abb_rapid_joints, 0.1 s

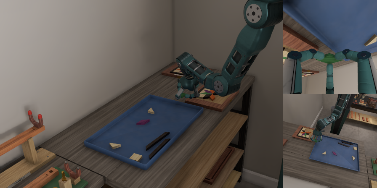R joints 22 18 86 -27 -102 -47, 505 -219 65, 47 -15 -87, 81 47 36, 31, tips 0 -25 136, 20 11 136, -20 12 136. Torso joints 789. Base. Camera -191 1090 791, 53 -73 -43, -82 -57 -5
MoveAbsJ [22.1,18.2,86.0,-27.0,-102.2,-47.2], vmax, fine, tool0;
g_MoveTo 30.6;
Set_thumb [0.0,-24.7,135.9];
Set_index [19.9,11.5,135.9];
Set_middle [-20.0,11.5,136.0];
Set_torso [788.7];
Set_base [0.0,0.0,0.0];

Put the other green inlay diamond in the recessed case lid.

MoveAbsJ [26.5,19.4,84.8,-20.2,-98.7,-28.6], vmax, fine, tool0;
g_MoveTo 28.0;
Set_thumb [0.0,-24.0,135.4];
Set_index [18.8,11.0,135.5];
Set_middle [-19.0,9.5,136.0];
